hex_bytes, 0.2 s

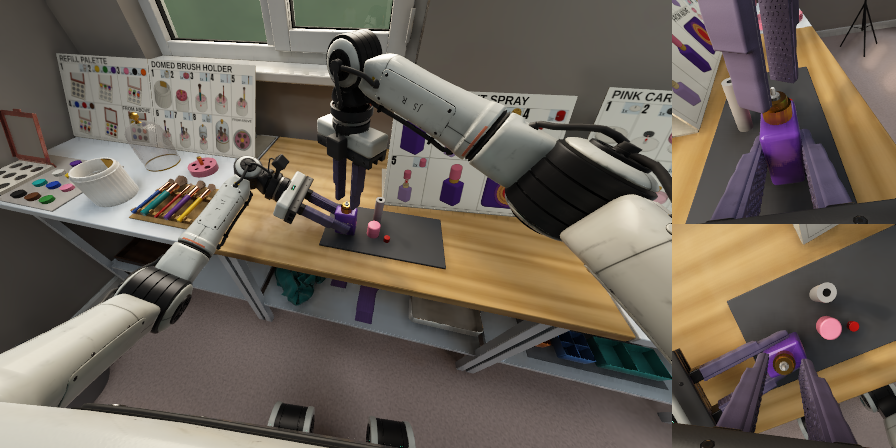R 26 329 390, 0 100 3, 70 2 -71, 34. L 24 407 389, 88 42 -21, -23 0 -97, 34. Base. Camera 444, 0 73 69, 100 0 0

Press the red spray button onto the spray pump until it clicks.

81981D71D87E86D66ABCF800800800800800800D04800800800
